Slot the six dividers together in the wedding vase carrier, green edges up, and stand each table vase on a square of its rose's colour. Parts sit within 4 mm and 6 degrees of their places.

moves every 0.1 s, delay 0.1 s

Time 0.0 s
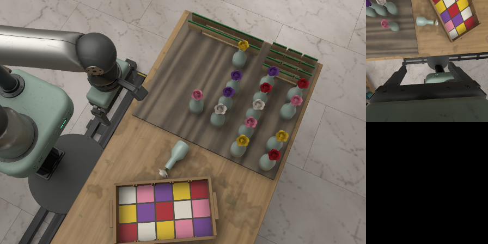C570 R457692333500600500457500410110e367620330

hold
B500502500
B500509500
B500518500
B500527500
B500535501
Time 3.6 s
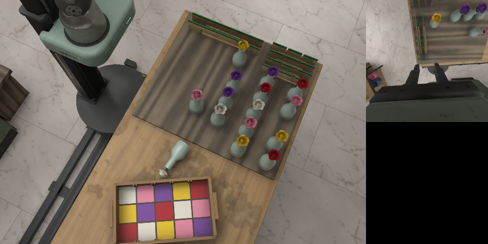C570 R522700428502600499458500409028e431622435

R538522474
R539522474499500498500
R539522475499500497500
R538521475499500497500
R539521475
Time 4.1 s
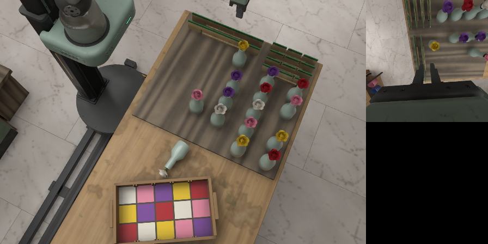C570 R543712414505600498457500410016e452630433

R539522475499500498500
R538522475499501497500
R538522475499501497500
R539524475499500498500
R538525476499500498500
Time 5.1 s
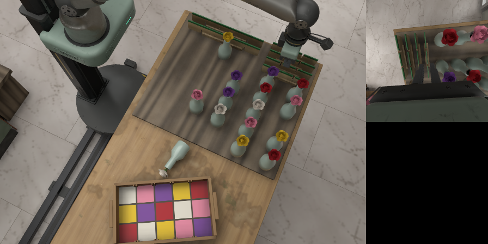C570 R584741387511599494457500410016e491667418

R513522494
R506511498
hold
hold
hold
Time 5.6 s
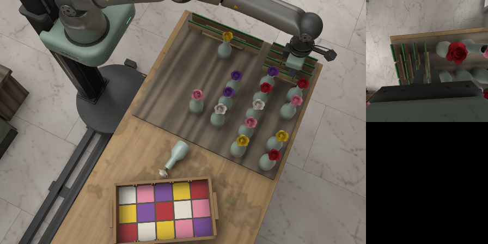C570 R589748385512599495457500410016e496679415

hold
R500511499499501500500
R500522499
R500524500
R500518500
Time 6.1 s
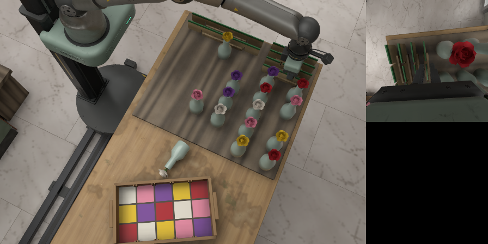C570 R589755384512599494456500410016e496680415

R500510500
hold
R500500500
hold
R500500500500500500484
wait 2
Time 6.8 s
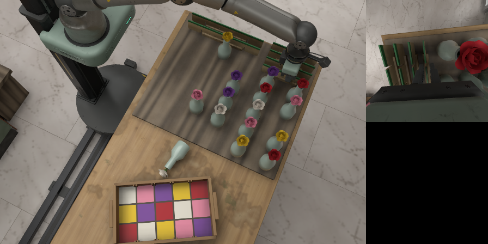C570 R589758384512599494456500410016e497682415

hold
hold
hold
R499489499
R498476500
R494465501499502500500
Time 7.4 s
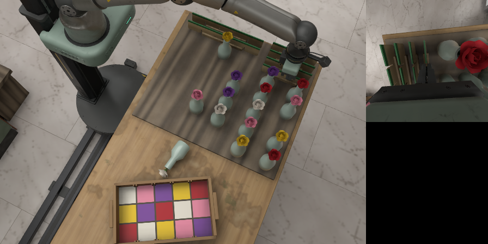C570 R589757385512599494456500410002e497681415

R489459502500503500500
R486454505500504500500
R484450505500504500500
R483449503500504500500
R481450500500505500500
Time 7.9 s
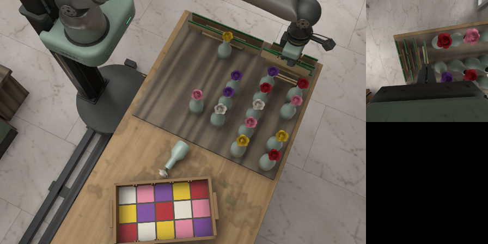C570 R583733386513599492451500413002e490666418

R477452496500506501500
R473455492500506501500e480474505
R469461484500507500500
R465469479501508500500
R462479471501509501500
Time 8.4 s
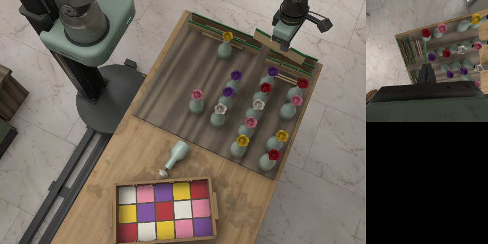C570 R569708383512599491442500419002e478650421

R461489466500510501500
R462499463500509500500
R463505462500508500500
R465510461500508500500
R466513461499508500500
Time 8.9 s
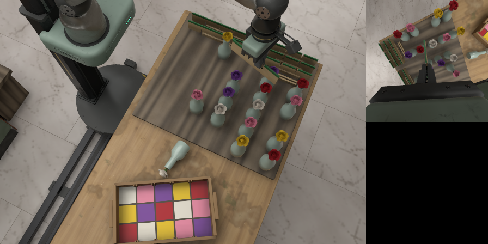C570 R548703364510599490429500430002e465639417

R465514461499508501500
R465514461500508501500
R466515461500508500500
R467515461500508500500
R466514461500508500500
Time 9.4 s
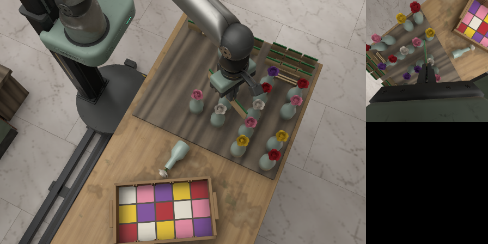C570 R528711343508599488418500442002e459637410

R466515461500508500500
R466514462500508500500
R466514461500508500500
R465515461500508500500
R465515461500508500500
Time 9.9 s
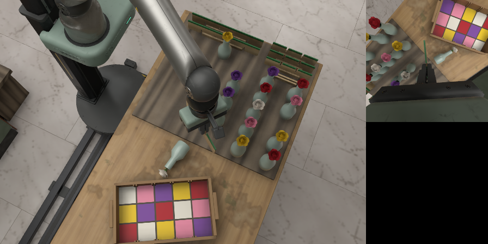C570 R509719321506599488411500455002e456639401

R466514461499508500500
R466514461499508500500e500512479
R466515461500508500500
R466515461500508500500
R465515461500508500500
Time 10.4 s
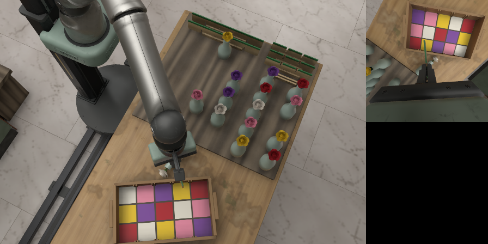C570 R490727300504599487405500470002e455645388

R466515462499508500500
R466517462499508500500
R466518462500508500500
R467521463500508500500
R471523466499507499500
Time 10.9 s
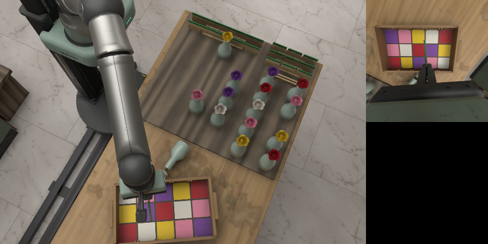C570 R471736278502599486401500485002e451656372

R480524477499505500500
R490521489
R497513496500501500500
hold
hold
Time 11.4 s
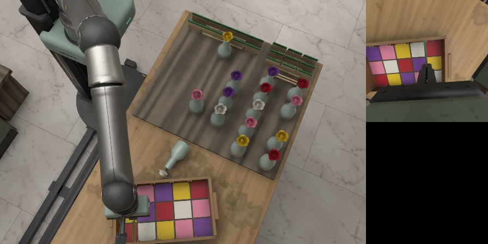C570 R461747268501599486400500493002e448666362

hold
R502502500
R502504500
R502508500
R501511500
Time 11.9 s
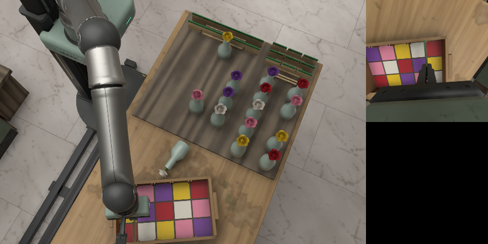C570 R462749268501599486400500493002e448666362

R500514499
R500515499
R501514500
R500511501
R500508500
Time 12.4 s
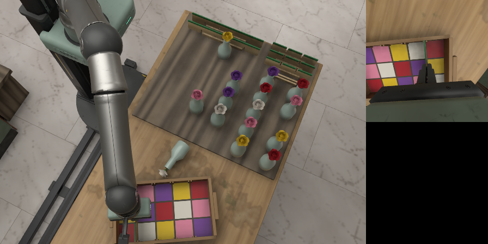C570 R462756267501599486400500493002e449669361

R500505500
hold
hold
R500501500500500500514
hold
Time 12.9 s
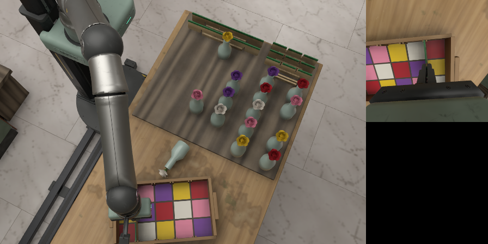C570 R462758268501599486400500493002e449670360

hold
hold
hold
hold
hold
R501487500
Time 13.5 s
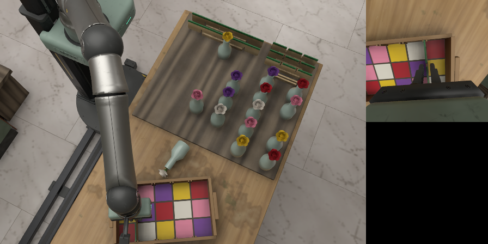C570 R462758268501599486400500493016e449670360

R504474503500499500500
R514470514500496500500
R524474525499493500500
R531474532499492500500
R534475535499492500500
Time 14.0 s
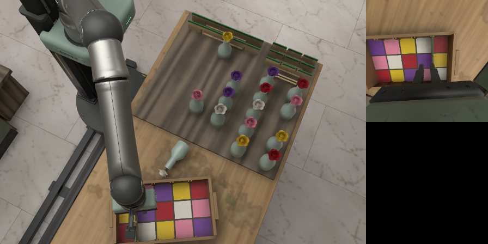C570 R468747273502599485401500487016e451661367

R535476535499492500500
R535477535499492500500e510480530
R535477535500492500500e509482529
R535477535500491500500
R535477535499491499500
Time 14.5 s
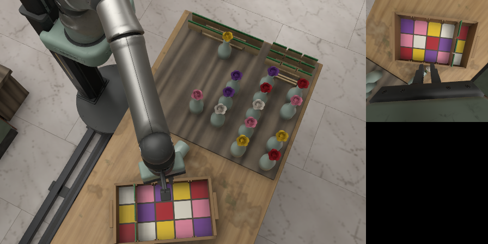C570 R487733293505599484404500472016e456649384

R535478536499492499500
R536479536499492500500
R536481536499491500500
R536483536499491500500
R537485537499491500500
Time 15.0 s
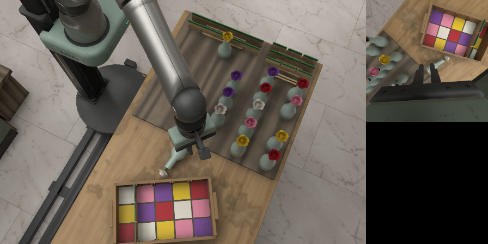C570 R507721312508598482410500456016e457641398

R539488538500491499500
R538490539500491499500
R538493539499491499500
R539496539499491499500
R539500539499492499500
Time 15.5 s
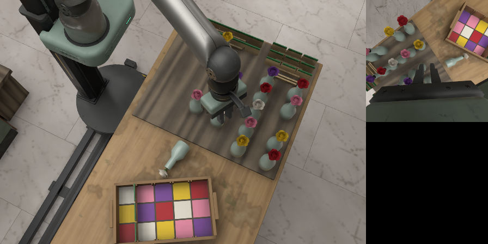C570 R528715333513598483419500441016e460638408

R538503538499492499500
R539505539499491499500
R539507539499491499500
R538509538500491499500
R537511538500491499500
